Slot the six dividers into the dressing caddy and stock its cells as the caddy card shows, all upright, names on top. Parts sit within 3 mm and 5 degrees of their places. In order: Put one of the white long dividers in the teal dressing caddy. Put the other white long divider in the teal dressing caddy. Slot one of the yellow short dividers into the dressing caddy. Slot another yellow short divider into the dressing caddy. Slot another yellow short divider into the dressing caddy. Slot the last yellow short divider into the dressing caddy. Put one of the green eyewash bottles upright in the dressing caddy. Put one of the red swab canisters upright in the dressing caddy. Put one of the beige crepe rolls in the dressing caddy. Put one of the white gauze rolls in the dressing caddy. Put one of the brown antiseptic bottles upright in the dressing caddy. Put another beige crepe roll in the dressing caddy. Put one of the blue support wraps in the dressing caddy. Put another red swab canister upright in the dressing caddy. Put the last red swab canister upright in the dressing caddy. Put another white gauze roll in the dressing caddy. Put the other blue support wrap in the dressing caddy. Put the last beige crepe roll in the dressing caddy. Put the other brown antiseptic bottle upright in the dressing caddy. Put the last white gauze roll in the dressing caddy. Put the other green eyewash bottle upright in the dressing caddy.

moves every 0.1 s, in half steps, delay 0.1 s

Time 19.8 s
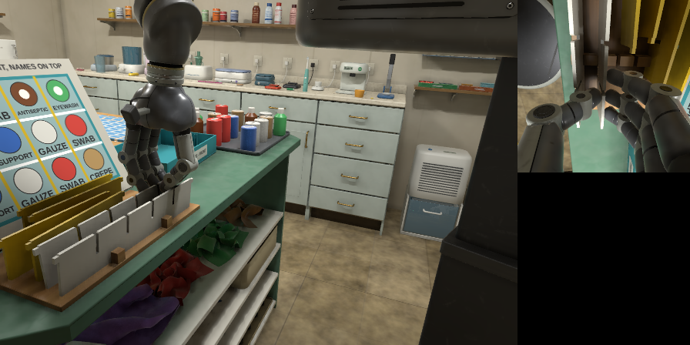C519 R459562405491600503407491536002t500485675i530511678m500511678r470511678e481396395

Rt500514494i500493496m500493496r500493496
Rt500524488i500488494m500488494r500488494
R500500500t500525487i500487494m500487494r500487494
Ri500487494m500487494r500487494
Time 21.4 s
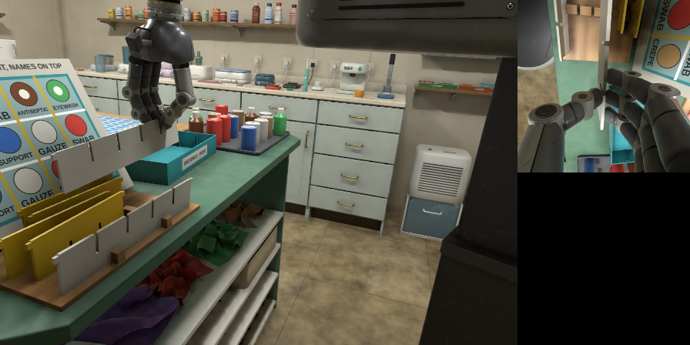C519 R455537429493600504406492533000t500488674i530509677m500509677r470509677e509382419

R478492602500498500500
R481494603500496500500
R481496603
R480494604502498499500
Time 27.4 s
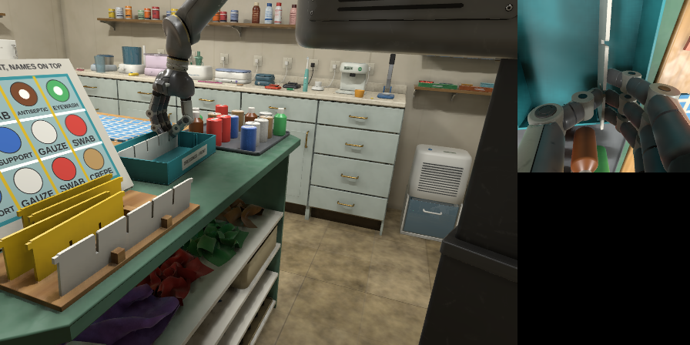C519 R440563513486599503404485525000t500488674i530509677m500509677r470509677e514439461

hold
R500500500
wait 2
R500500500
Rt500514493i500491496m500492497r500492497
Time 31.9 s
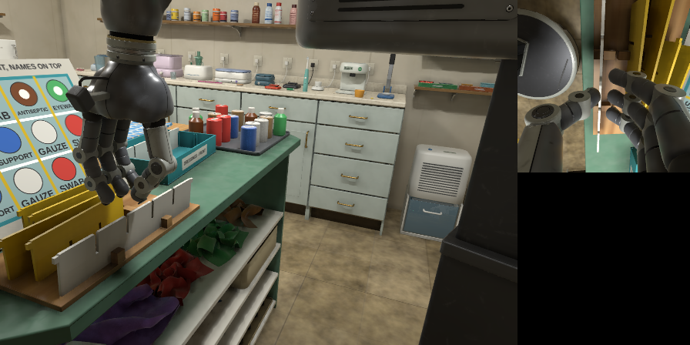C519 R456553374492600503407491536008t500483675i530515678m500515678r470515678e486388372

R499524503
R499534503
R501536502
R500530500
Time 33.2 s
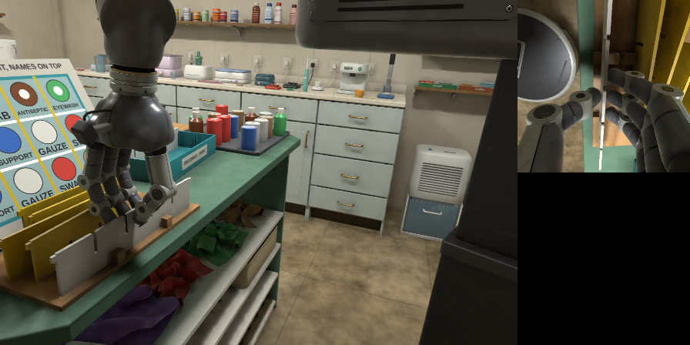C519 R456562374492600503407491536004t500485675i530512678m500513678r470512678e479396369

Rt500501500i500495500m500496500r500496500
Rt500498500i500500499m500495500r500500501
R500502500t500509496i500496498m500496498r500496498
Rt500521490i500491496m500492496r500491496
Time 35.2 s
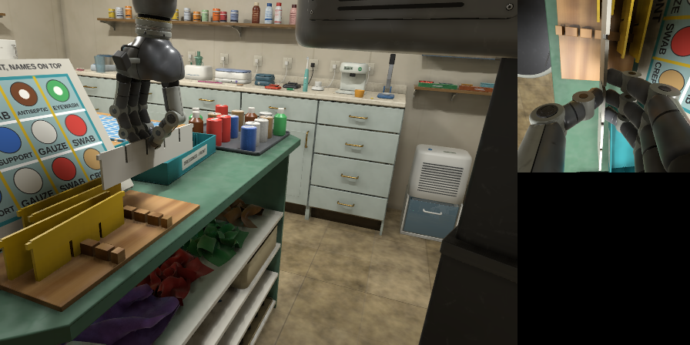C519 R452544420493600500405493532000t500489675i530509677m500510678r470510678e499386412

R488492603500498500500
R488492603498496501500
R490492604
R491492606500498500500
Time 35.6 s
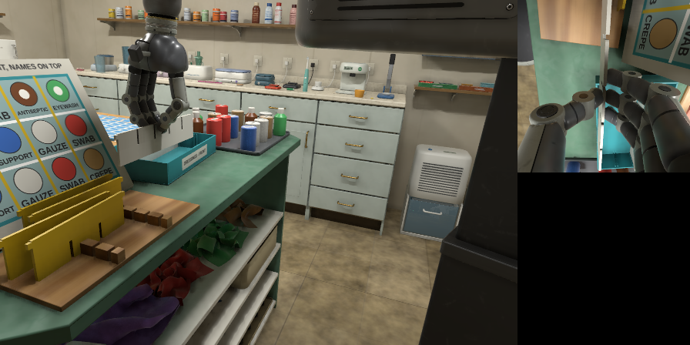C519 R450543443493600499405493529000t500489675i530509677m500510678r470510678e507391428

R490492602499496498500
R490496602
R491500599500498500500
R493504588500498500500
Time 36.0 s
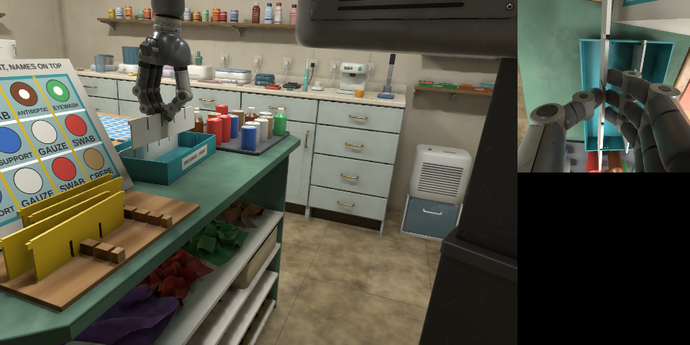C519 R448541467494600498404495527000t500489675i530509677m500510678r470510678e512398440

R493510575500498500500
R495518552
R496522532
R497514514
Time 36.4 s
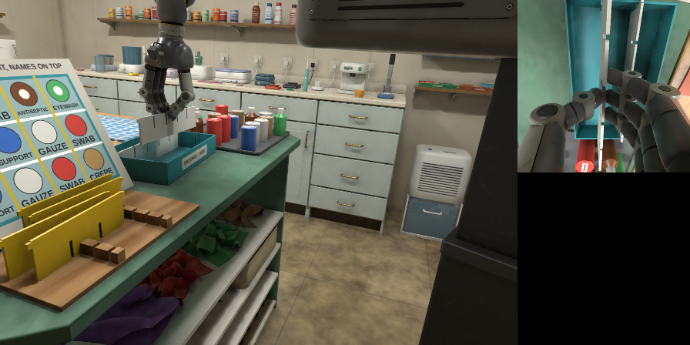C519 R446545481494600497404495526000t500489675i530509677m500510678r470510678e513407447

R499504503
hold
hold
R500506500499498496500
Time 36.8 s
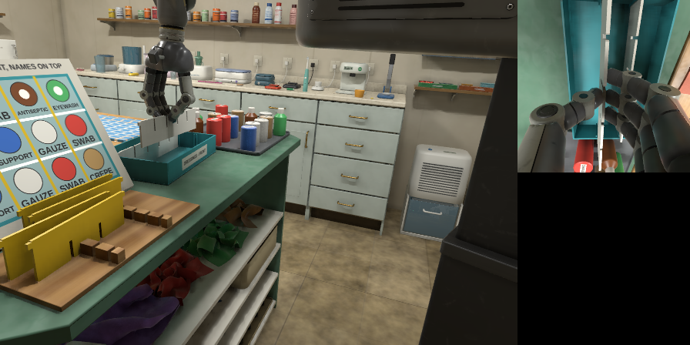C519 R446546482494600497404495526000t500489675i530509677m500510678r470510678e512409448

R499512498497498492500
R499516498
R500518500
R502516499
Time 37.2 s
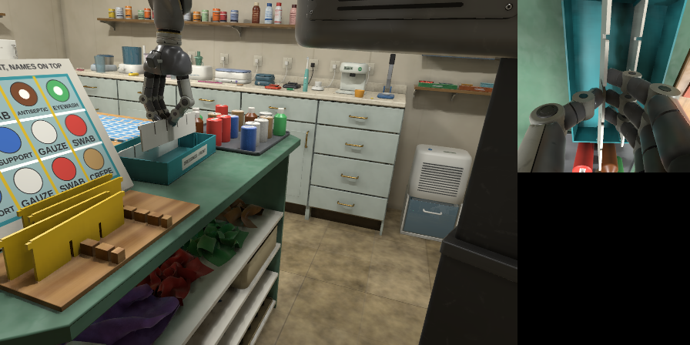C519 R446549482498600496403499525000t500489675i530509677m500510678r470510678e510411448

R500512500
R498508501
R496504501i500485493m500485493r500486494
R496500501
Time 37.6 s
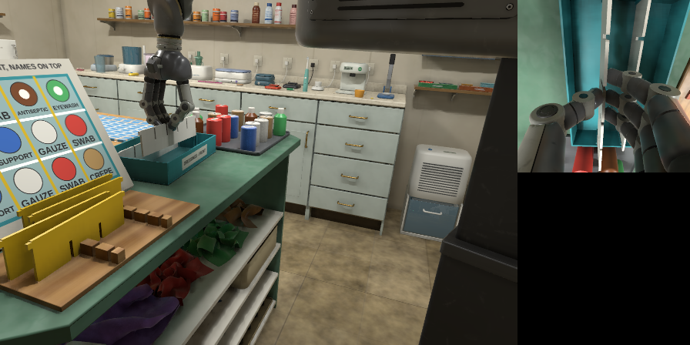C519 R446551482497600496403499525000t500489675i530509678m500510678r470509678e509413449

R494500502
R494500502
R497500502
R502500503
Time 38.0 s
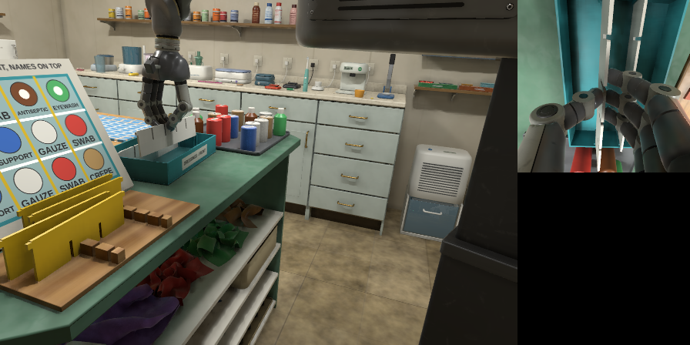C519 R445551482497600496403499525000t500489675i530510678m500509678r470509678e508414449

R508502504
R511504502
R510506500502500503500
R507506500
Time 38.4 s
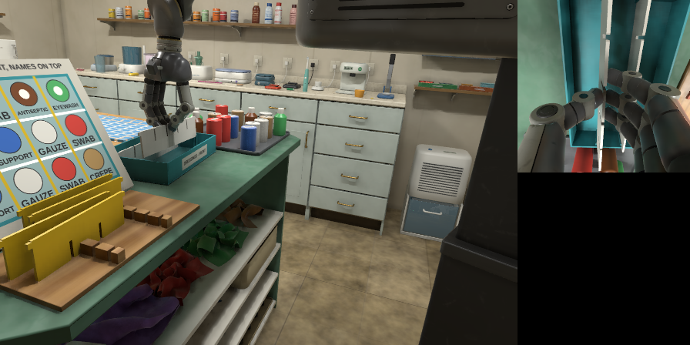C519 R446552483497600496403499525000t500489675i530510678m500510678r470510678e509414449

R504506499
R502508499501500502500
R502508499
R499504498
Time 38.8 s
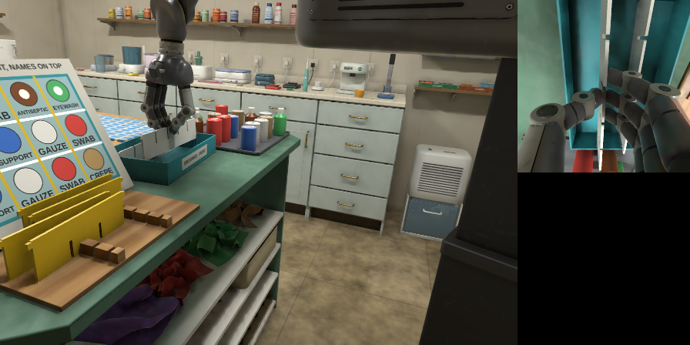C519 R447554482495600497403496525000t500489675i530509677m500510678r470510678e510414450

R496504501502500499500
hold
R494504499
R493504500
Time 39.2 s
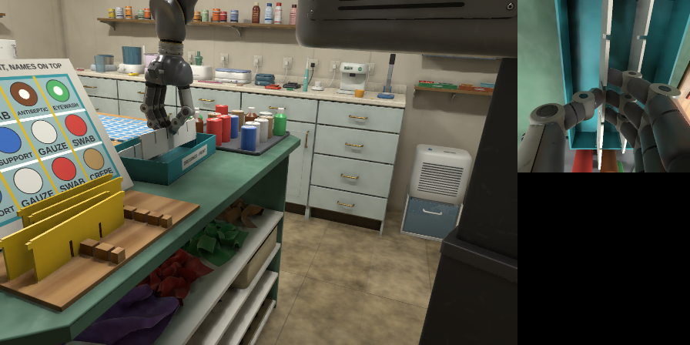C519 R446554482496600498403496525000t500489675i530509677m500509678r470510678e509414449

hold
R498498501501500502500
R503500501502500503500
R504500499
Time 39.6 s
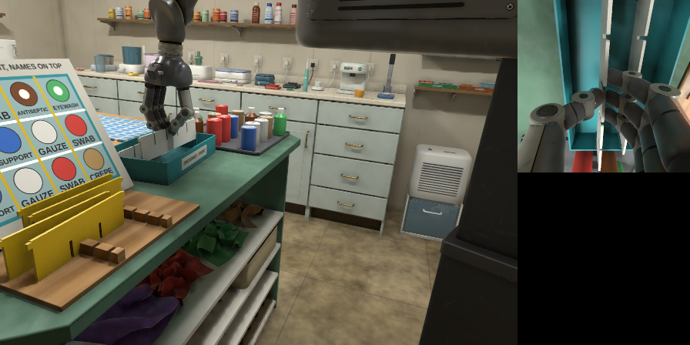C519 R446554482495600498403496525000t500489675i530509677m500509678r470509678e509414449

hold
hold
hold
R502508499502500503500
R502516496506498508500
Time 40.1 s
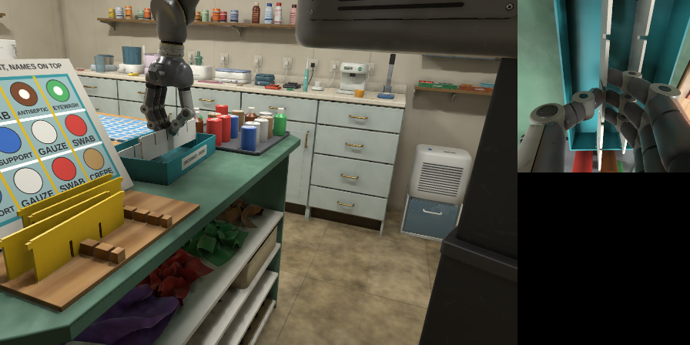C519 R446554482494600499403495525000t500489675i530509677m500509678r470509678e509413449

R504524495506498508500
R505528497505500507500
R502528499
R502522499501500502500
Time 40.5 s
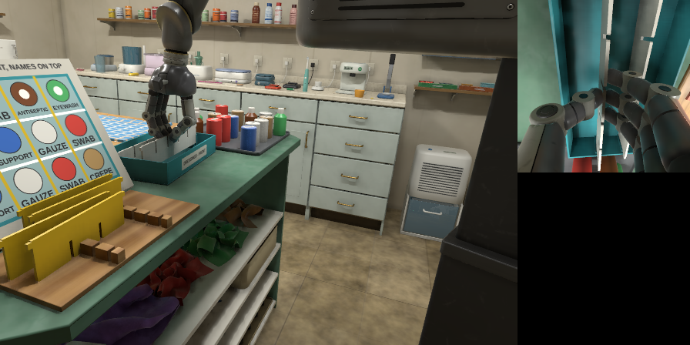C519 R447560481489599503404489525000t500489675i530510678m500509678r470509678e509414450

R500516500
R502512499
R500506500t500524487i500484492r500487494
hold
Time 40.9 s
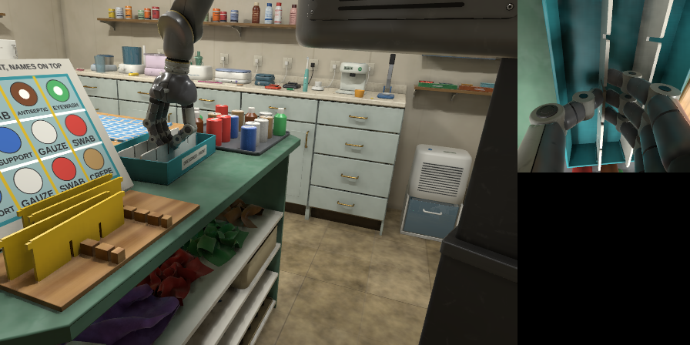C519 R447564481488599503404488525000t500489675i530510678m500509678r470509678e508417450

hold
R500502500t500513494i500492496m500492496r500493497
Rt500501500i500500501m500499500r500499500
Rt500498500i500501500m500501500r500501500
Rt500497500i500503500m500503500r500503500
hold
Rt500498500
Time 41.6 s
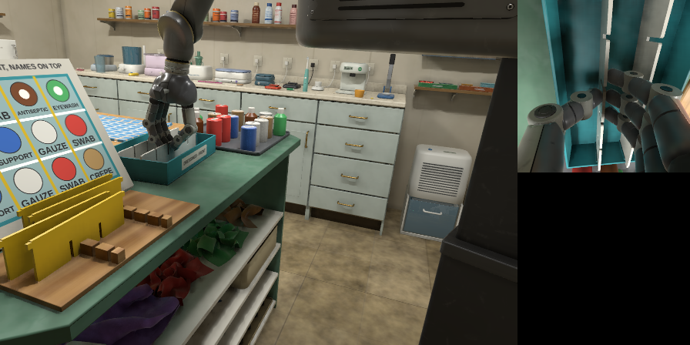C519 R447564481488599503404488525003t500486675i530512678m500512678r470512678e508417450

hold
Ri500501500m500502500r500502500
R500488500i500502500r500502500
R500468500t500499500r500502500
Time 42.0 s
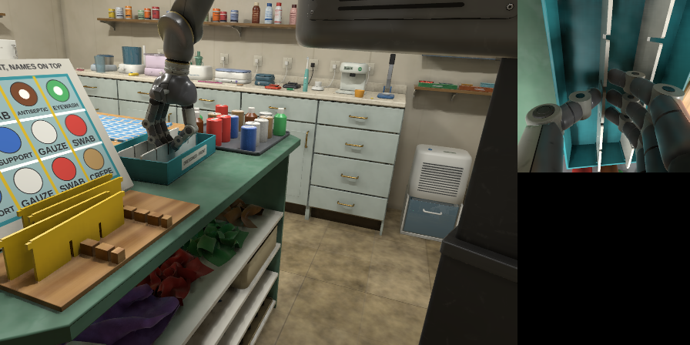C519 R447564481488599503404488524006t500484675i530513678m500514678r470513678e508417450

R498452487m500501500
R494446467500502500500t500498501e508456477
R486452444499504498500e496454466
R479464420e478456454
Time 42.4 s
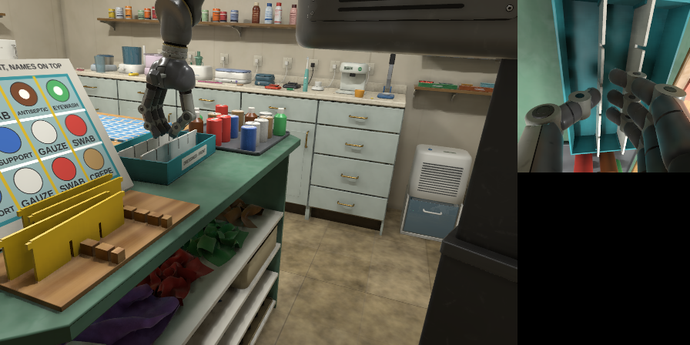C519 R446553477488599504404487526008t500483675i530515678m500515678r470515678e510409447

R475478403499502498500e466462448
R474492396501504497500e461470444
R474498396501504497500e459478444
R476500398499504498500e459480441
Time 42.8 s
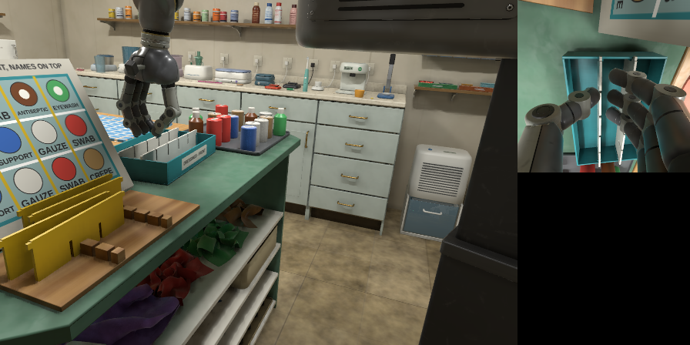C519 R440549455489599504405489528009t500483676i530515678m500515678r470515678e503401436

R476500398499504498500
R474500396499504498500
R476502398
R476502398499504498500
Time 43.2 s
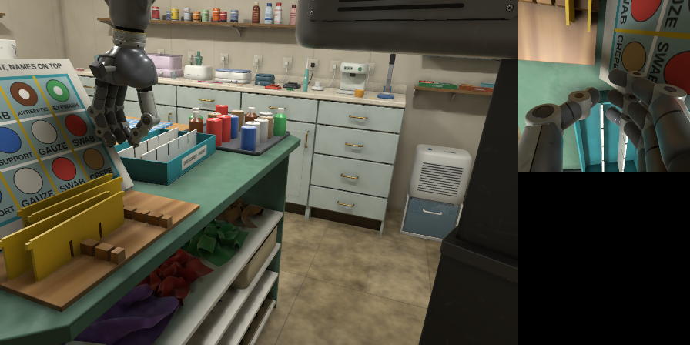C519 R435549432490599503406490531009t500483676i530515678m500515678r470515678e494397422

R476500398
R476502398500502500500
R477504407500504500500
R480508419
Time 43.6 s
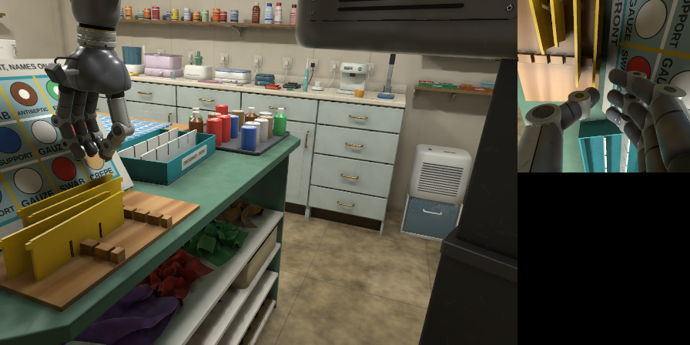C519 R429550409491600504406490534009t500483676i530515678m500515678r470515678e486396406

R485510435499502498500
R489514452
R494512470
hold
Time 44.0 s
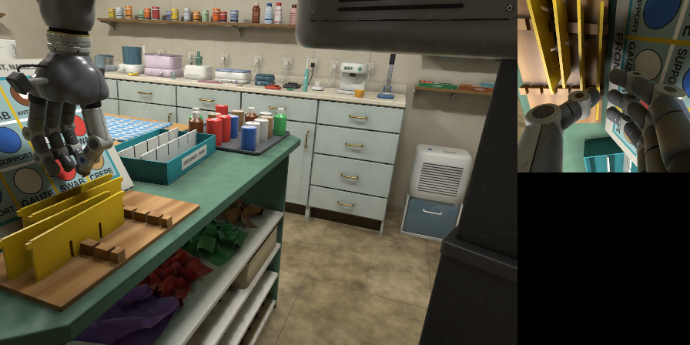C519 R426552396492600503407491535009t500483676i530515678m500515678r470515678e481397396

hold
hold
R500500500
R500506500
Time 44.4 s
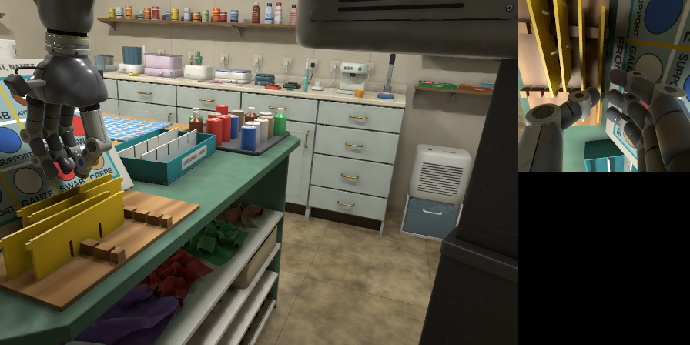C519 R426553395492600503407491535009t500483676i530515678m500515678r470515678e480398395

R501518502
R501530502
R501536502
R501534502500502500500
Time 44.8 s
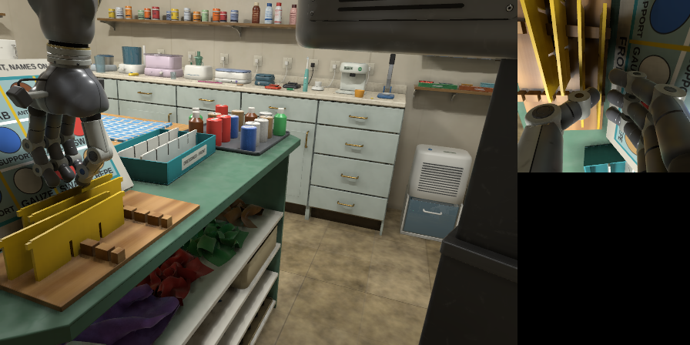C519 R426558396492600503407491535009t500483676i530515678m500515678r470515678e478400395

R500526500
R500516500
hold
hold
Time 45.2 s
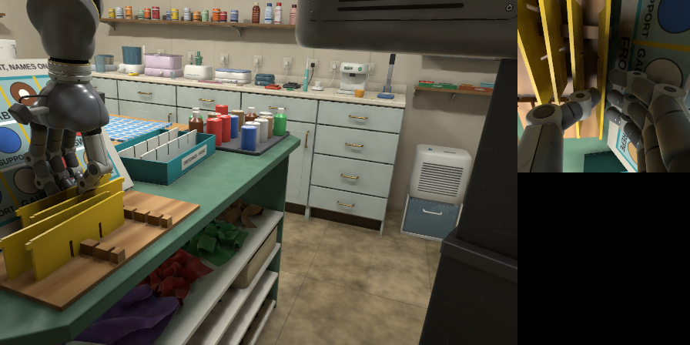C519 R426562396492600503407491536007t500484675i530515678m500515678r470515678e475405395

Rt500497501
hold
Rt500498500i500496500m500496500r500495500
hold
Ri500496500m500496500r500495500
Rt500498501i500496500m500496500r500495500
Ri500496500m500496500r500496500
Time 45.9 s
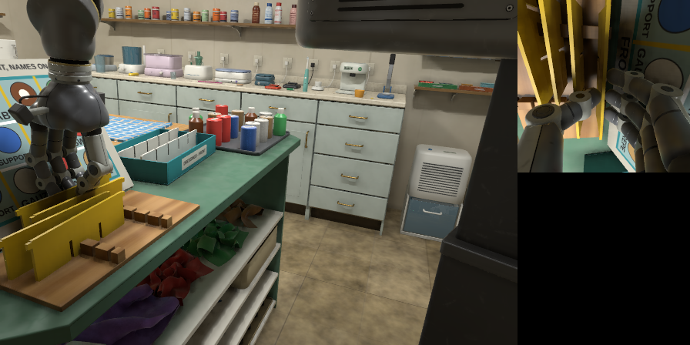C519 R426562396492600503407491536004t500484675i530512678m500511678r470511678e475405395

Ri500499500m500499500r500499500
R504502499t500508497i500496498m500496498r500495498
Rt500519491i500492496m500492496r500490495
Rt500526486i500487494m500487494r500486493
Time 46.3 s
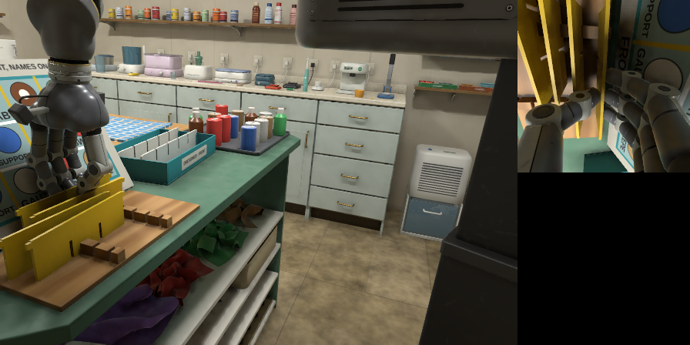C519 R426562396492600503407491536001t500485675i530509678m500509678r470509678e475405395

Rt500524487m500487494r500486493
Rt500524487i500486494m500486494r500485493
hold
R500490500
R500472500i500487494m500487494
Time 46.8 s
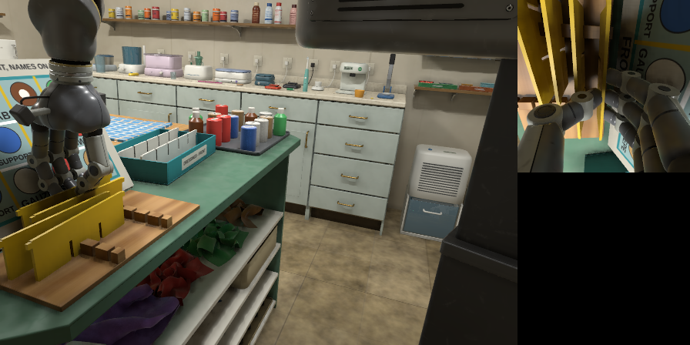C519 R426563396492600503407491536000t500487674i530508677m500508677r470508678e475405395

R501454509
R505444521
R506446544498490501500
R510460574498472501500
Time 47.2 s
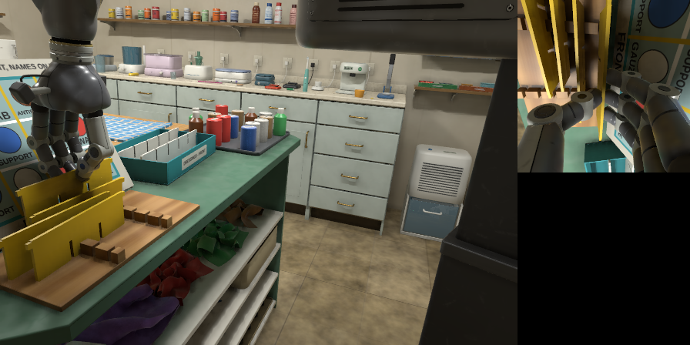C519 R426555397492600503407491536000t500487674i530508677m500508677r470508678e480398397

R513472593498460501500
R514482602498458501500
R514488602498458501500
R516492601497458502500
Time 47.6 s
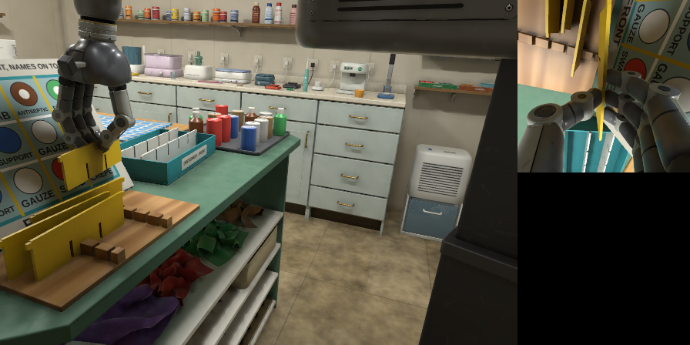C519 R429547417490599500401490510000t500487674i530508677m500508677r470508678e491395415

R514492602497456502500
R514492602498456501500e559530588
R513492600498458501500
R515492599498458501500
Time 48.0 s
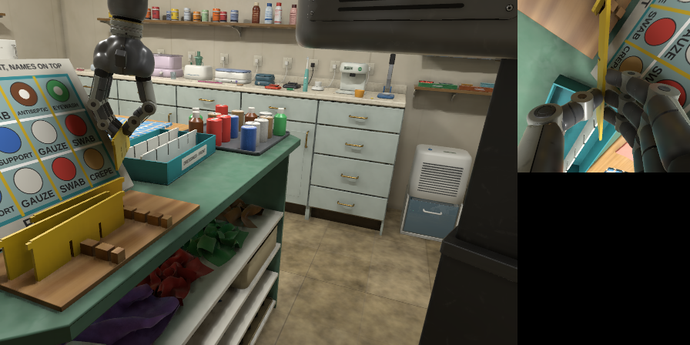C519 R432545439490599495403489477000t500487674i530508677m500508677r470508678e503401435

R516492601498458501500
R514492602497458499500
R513492600497456499500
R512494599498456501500
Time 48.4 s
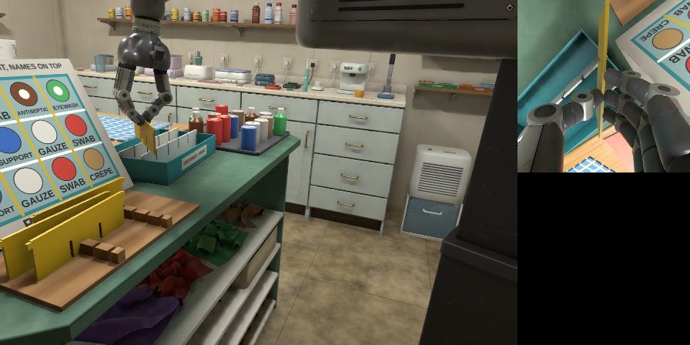C519 R436543462492599490416488447000t500487674i530508677m500508677r470508678e514409449

R513494600498458501500
R513492600497458499500
R512494599497458499500
R514498597500458500500
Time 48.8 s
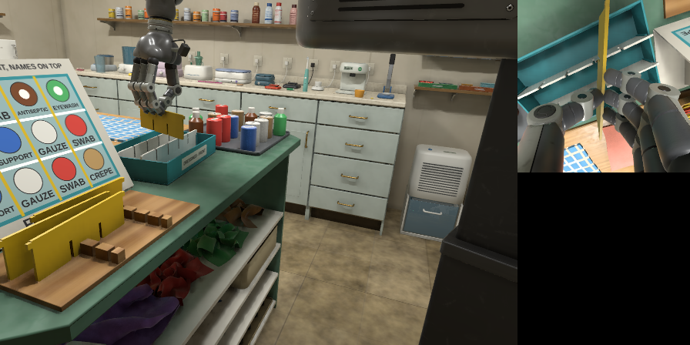C519 R439541484496599485438486423000t500487674i530508677m500508677r470508678e517420457

R513504589500460500500
R509508576500466500500
R507516559502472499500
R505522538502478499500
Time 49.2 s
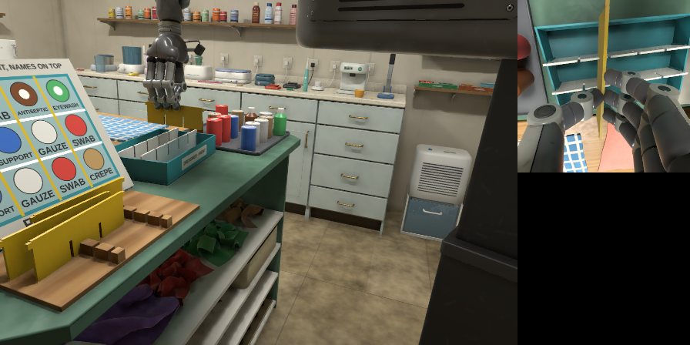C519 R442542504500599483464484408000t500487674i530508677m500508677r470508678e514434460

R502520520502486499500
R500510507
hold
hold
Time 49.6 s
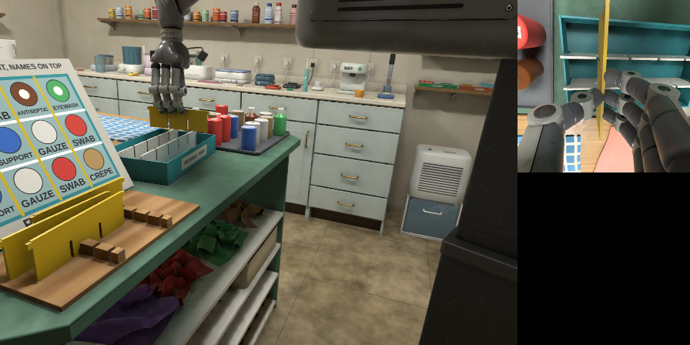C519 R443545510503599483474485405000t500487674i530508677m500508677r470508678e510442460

R498506501499500496500
R497516499499500491500
R496520498
R499518498
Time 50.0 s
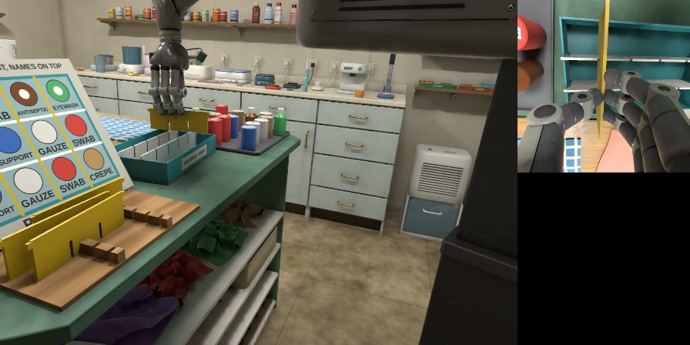C519 R443547510506598483474485405000t500487674i530508677m500508677r470508678e507445459

R501514502
R497514499
R494510499
R493504500
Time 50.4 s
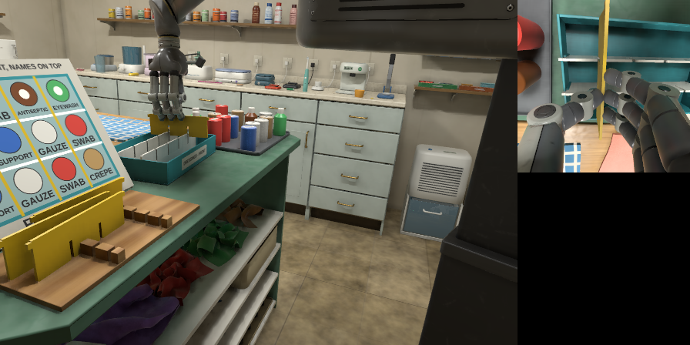C519 R442551509506598483474485405000t500487674i530508677m500508677r470508678e506448458

R497504502499500503500
R503510501502500506500
R504514499503500508500
R506514498503500508500
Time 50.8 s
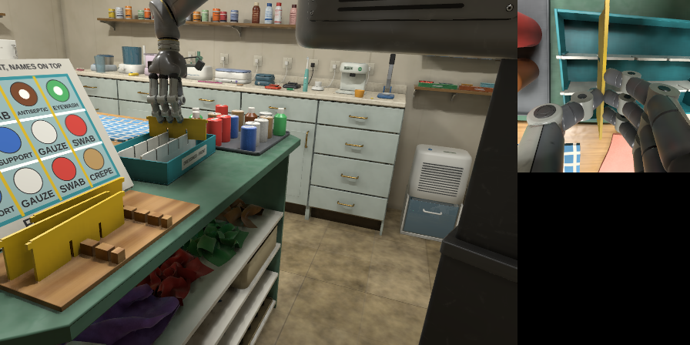C519 R442552510505598483474485405000t500487674i530508677m500508677r470508678e507449459

R503518498502500506500
R502522499501500504500
R502528499
R502530499
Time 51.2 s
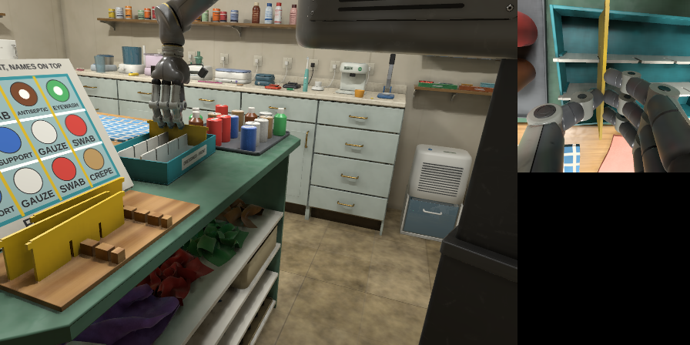C519 R442557509500599485475485404000t500487674i530508677m500508677r470508678e510448461

R500528500
R500522500
R500512500
hold
